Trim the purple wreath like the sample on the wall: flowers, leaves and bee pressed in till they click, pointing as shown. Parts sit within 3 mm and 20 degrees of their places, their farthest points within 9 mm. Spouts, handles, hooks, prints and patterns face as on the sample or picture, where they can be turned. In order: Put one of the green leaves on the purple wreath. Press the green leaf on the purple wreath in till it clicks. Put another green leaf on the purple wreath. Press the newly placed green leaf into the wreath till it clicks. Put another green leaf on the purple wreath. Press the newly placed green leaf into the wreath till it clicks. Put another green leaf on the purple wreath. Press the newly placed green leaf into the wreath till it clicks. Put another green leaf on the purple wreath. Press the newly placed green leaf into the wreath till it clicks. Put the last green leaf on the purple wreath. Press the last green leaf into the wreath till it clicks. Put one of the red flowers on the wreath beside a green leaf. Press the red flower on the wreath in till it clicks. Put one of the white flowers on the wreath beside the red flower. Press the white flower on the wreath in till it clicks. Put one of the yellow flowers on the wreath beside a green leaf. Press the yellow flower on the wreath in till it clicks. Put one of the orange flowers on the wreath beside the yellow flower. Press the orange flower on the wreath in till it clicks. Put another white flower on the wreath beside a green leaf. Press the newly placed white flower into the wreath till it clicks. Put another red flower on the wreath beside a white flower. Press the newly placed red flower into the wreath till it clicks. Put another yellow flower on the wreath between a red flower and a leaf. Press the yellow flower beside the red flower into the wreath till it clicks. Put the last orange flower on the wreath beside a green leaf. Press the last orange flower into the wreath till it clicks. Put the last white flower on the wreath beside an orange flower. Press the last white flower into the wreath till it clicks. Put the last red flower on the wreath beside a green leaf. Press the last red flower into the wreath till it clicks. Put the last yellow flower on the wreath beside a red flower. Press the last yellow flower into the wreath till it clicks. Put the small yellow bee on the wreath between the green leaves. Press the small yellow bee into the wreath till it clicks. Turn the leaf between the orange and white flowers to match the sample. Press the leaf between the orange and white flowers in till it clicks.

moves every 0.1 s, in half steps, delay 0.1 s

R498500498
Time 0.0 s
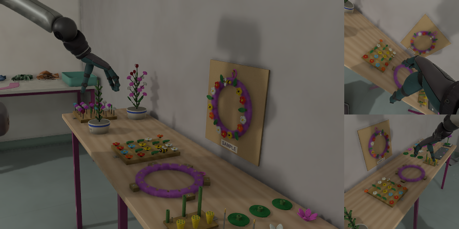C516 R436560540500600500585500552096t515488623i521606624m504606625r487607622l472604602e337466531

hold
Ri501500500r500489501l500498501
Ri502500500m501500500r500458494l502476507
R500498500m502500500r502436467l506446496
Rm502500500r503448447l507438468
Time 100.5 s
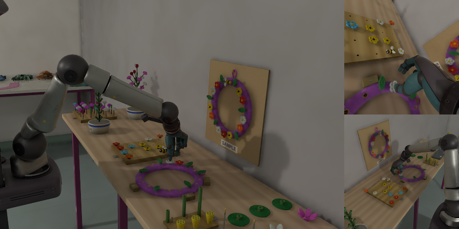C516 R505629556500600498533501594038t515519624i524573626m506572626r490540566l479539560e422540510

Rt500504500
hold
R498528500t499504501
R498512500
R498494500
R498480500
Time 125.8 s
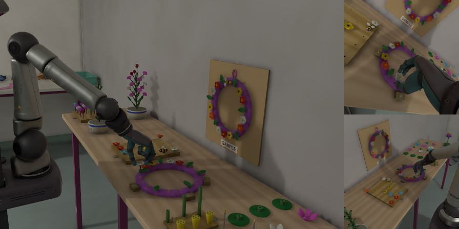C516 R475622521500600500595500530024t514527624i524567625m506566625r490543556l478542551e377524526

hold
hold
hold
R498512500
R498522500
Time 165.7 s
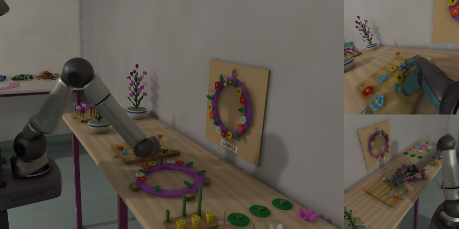C516 R473633580455560566570478567037t516521624i524573625m506572625r490540566l478539560e425542511

Rt499504500i500495500m500495500
Rt500504500i500495500m500495500
Ri500495500m500495500
Rt500499500i500499500m500495500
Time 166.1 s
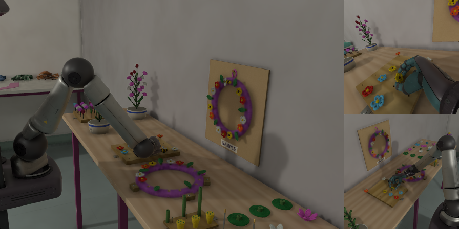C516 R473633580455560566570478567027t515525624i524568626m506566625r490540566l478539560e426542511

Rt500503499i500498499m500499499
Rt500510498i499495499m500497499r500500498l501500498
Rt501517496i499493498m500495498r500500497
Rt501517496i499492498m500494498l501500497
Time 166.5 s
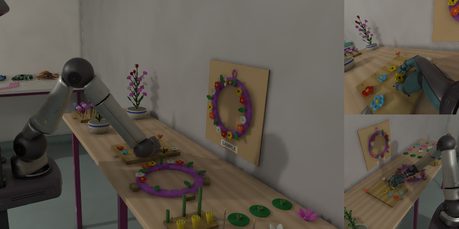C516 R473633580456560566570478567026t515525624i524567625m506565625r490540566l478539560e426542511

Ri499491498m500492497r500500497l501500497
Rr500500497
Rr500500497l501500498
Rr500500497l500500498
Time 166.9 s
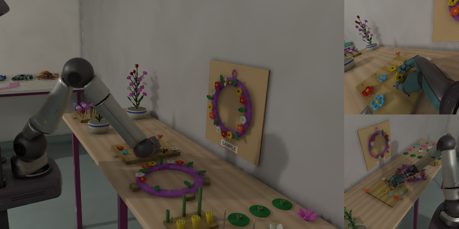C516 R473633580456560566570478567024t515526624i524566626m507565625r490540561l479539556e425542511

hold
Rr500501497l500500498
hold
Rt502516496r500501498l500501498
R500492496
R502486494
R504482492r499501499l500501499
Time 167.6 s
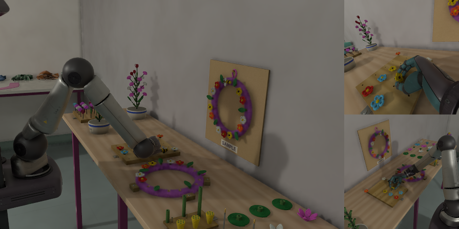C516 R473633580455560566570478567024t515526624i524566626m507565625r490541557l479540552e425542511

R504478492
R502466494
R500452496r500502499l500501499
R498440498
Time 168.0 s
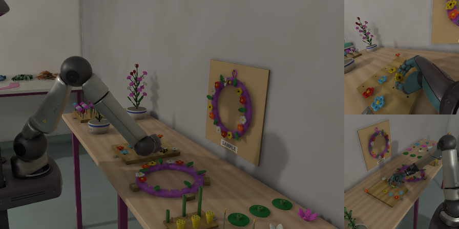C516 R474630579456560566570478567024t515526624i524566626m507565625r490542556l478541551e424540511

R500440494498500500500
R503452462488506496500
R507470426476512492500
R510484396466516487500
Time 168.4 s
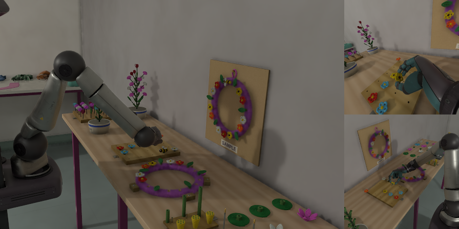C516 R474621578456561566571479567024t515526624i524566626m507565625r490543556l478542551e417536513

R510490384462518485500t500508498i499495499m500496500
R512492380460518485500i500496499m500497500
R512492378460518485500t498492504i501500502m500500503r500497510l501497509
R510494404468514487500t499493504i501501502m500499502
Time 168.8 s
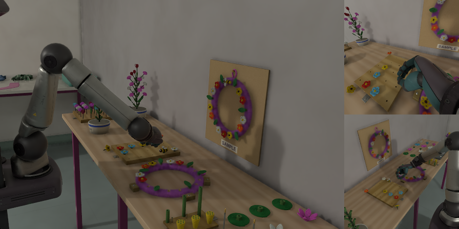C516 R476619561467576556576486564000t516543620i523556623m506556623r490543556l478542551e407531514

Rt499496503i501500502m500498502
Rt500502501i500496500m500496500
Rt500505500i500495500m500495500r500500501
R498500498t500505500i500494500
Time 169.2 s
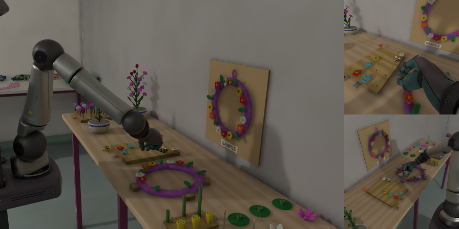C516 R478619549474584547579490561003t515537624i524556626m506554625r490540565l479539559e401529516

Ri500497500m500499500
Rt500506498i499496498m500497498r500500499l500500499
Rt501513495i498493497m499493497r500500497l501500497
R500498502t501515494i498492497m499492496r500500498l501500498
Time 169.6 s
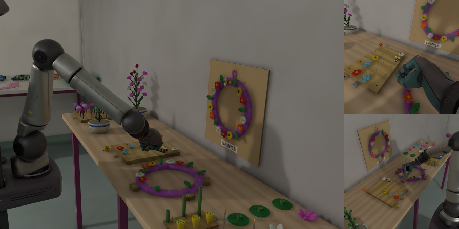C516 R478619548474585547579490561000t515541624i524551625m506551625r490540566l479539559e401529516

R510496512496504502500t501508497i499497499m499497498
R523494528490508506500t500496500i500509501m500508500r500500501l500500501
R539490551480514512500t500486501i501512500m500515501r500500502l500500502
R553488571474518515500t500485501i500513500r500500502
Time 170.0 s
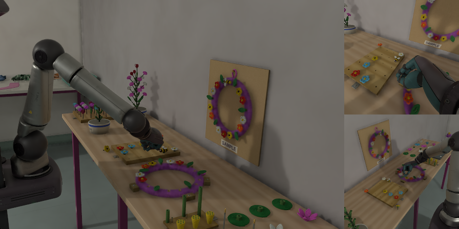C516 R479619550474585546580492560000t515543623i523552625m506551624r490540564l479539558e401529516

R556486587470524517500i500509500m500509501
R554486597468530517500
R542486599468536515500
R526488599470540513500
